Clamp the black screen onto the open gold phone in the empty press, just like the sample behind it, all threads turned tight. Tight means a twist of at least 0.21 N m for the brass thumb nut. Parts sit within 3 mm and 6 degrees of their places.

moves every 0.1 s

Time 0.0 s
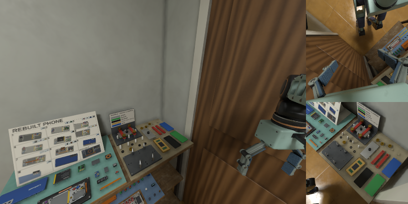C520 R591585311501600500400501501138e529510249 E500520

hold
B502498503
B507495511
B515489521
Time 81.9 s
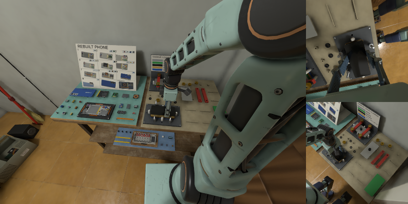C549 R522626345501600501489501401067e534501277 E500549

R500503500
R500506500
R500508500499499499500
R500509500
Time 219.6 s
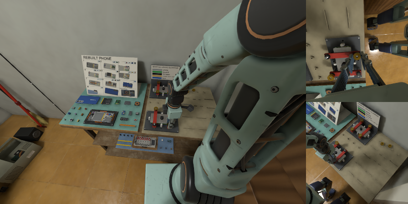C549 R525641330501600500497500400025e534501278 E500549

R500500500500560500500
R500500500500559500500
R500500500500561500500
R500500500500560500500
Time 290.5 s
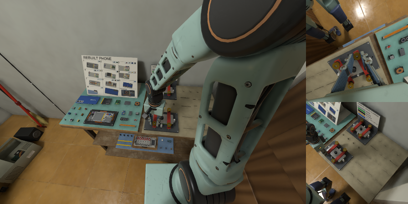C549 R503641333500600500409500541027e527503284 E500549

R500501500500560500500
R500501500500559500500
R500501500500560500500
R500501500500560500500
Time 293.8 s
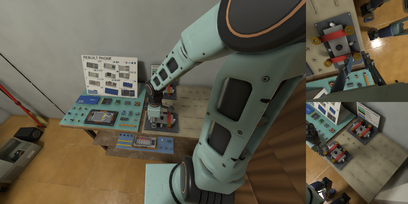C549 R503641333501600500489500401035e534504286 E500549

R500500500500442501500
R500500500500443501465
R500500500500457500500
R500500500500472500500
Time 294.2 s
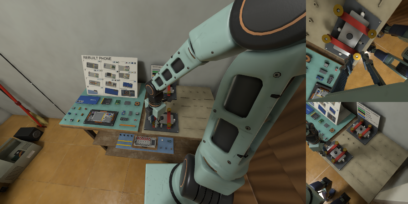C549 R503641333500600500570500429027e538505288 E500549

R500500500500487500500
hold
hold
hold
hold
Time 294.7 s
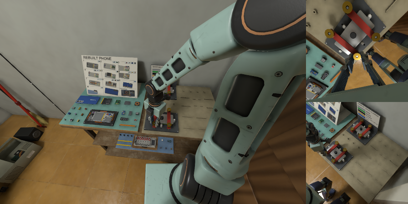C549 R503641333500600500578500437026e539505289 E500549

R500501500500516500500
R500501500500534500500
R500501500500548500500
R500501500500556500500
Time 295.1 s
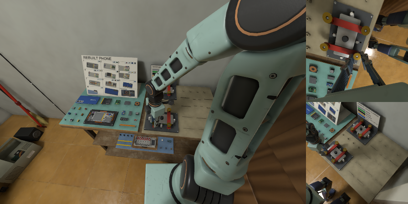C549 R503641333500600500544500410026e536504287 E500549

R500501500500559499500
R500501500500560499500
R500501500500560500500
R500500500500561500500
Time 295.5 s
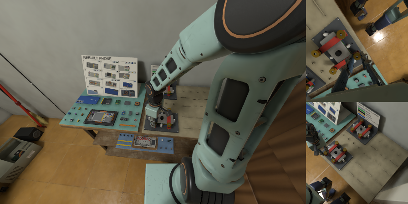C549 R503641333501600500458501409025e532504285 E500549

R500500501500560500500
R500500501500559500500
R500500501500560500500
R500500501500560500500
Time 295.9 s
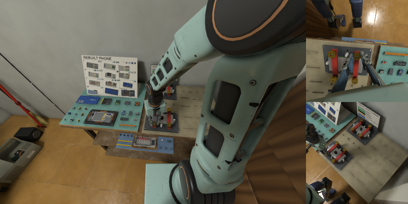C549 R503641333501600500401501487025e528503284 E500549

R500500501500560500500
R500500501500558500500
R501500501500548500500
R501500501500535500500
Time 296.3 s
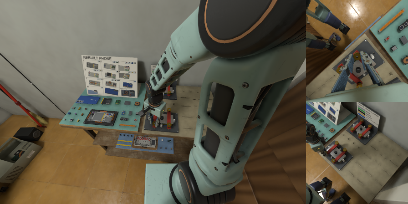C549 R503641333500600500419500559025e526503283 E500549

R501500501500530500500
R501500501500529500500
R501500501500529499500
R501500501500528499500
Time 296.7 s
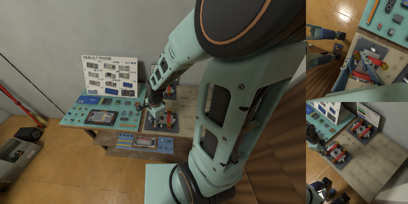C549 R503641333500600500452500588025e525503283 E500549

R501500501500528500500
R501500500500529500500
R501500500500529500500
R501500500500528499500
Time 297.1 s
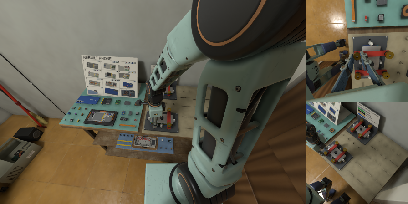C549 R503641333500600500488500599025e523503282 E500549

R501500500500529499500
R501500500500528500500
R500500500500496500500
hold
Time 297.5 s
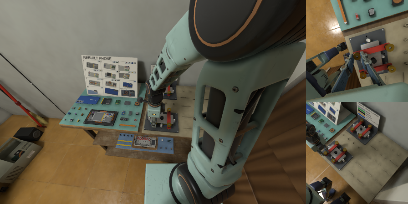C549 R503641333500600500512500599025e523503282 E500549

hold
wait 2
R500500500500503500500
R500500500500506500500
R500500500500507500500
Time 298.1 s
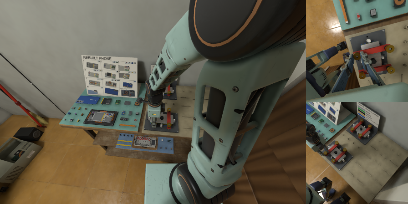C549 R503641333500600500509500600025e523503282 E500549

R500500500500507500500
hold
hold
R500500500500502500511
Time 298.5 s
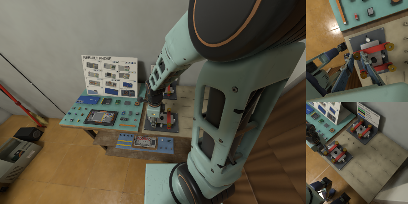C549 R503641333500600500514500599025e522503282 E500549

hold
hold
hold
hold
hold
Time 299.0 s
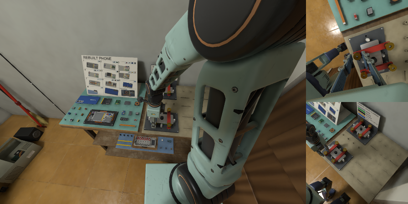C549 R503641333500600500516500599036e522503282 E500549

R500494500
R500487500500498500503
R501477500500489500500
R503470502500477500512
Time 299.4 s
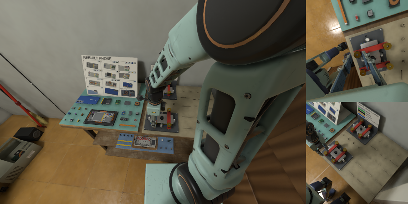C549 R503636333500600500510500600039e524502277 E500549

R506467504500467500500
R510467506500460500512
R515469510500457500500
R518474511500460499500
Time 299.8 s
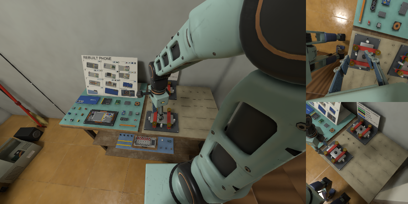C549 R506623335500600501462499593057e529500268 E500549

R512486507500476499500
R504495503500491500500
R500500500499498500500
R502498502499495500503
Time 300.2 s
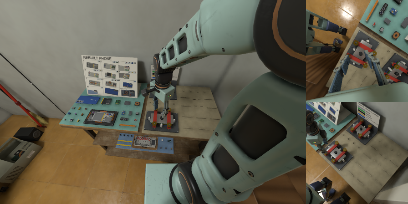C549 R510618337500600500436500577057e530499267 E500549

R510489506500482499500
R515483509501472500500
R513485508500476500500
R509491506500485500500
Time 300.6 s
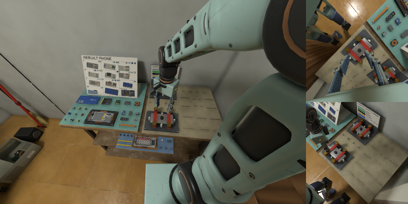C549 R515612340500600500416500554060e531499265 E500549

R504496503500493500500
R501499500
R500500500500500499500
hold
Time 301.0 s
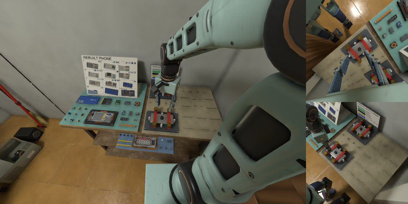C549 R516611341500600500413500548060e531499265 E500549

hold
hold
hold
hold
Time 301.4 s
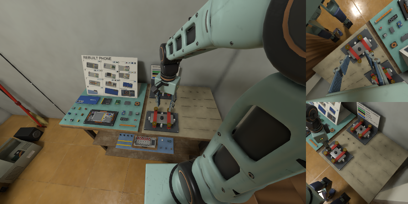C549 R516611341501600500413501549060e531499265 E500549

hold
hold
hold
hold
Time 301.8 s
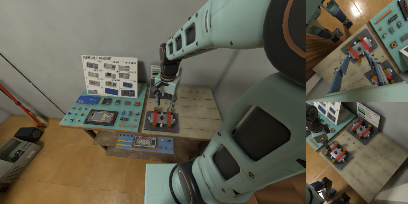C549 R516611341501600500413501549060e531499265 E500549

done
